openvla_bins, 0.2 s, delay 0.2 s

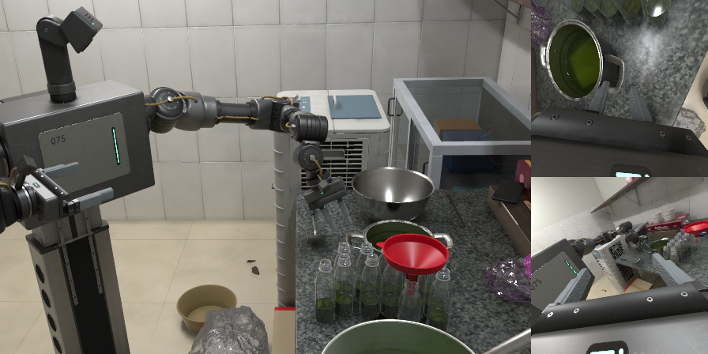R -345 8 1088, 68 -26 69, 72 42 -55, 110. L 209 129 1535, 45 88 15, -87 41 26, 36. Camera 1728, -3 -91 -42

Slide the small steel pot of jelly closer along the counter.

128 128 128 128 128 128 255 135 142 130 128 128 128 83
